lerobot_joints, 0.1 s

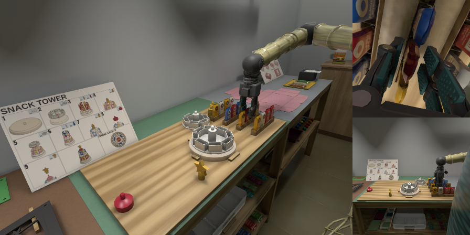R joints 119 79 52 128 -92 -79 -6, 537 -405 864, -1 0 -100, -80 60 1, 33. Torso joints 599. Base. Camera 734 480 1246, 16 -89 -42, -99 -15 -5
{"j1.pos": 118.8, "j2.pos": 78.9, "j3.pos": 51.8, "j4.pos": 128.0, "j5.pos": -91.6, "j6.pos": -79.3, "j7.pos": -5.6, "grip.pos": 30, "t1.pos": 599.3, "forward.pos": 0.0, "left.pos": 0.0, "turn_left.pos": 0.0}

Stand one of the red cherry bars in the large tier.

{"j1.pos": 118.8, "j2.pos": 79.1, "j3.pos": 51.8, "j4.pos": 128.0, "j5.pos": -91.6, "j6.pos": -79.2, "j7.pos": -5.7, "grip.pos": 8, "t1.pos": 599.3, "forward.pos": -0.1, "left.pos": 0.0, "turn_left.pos": 0.0}
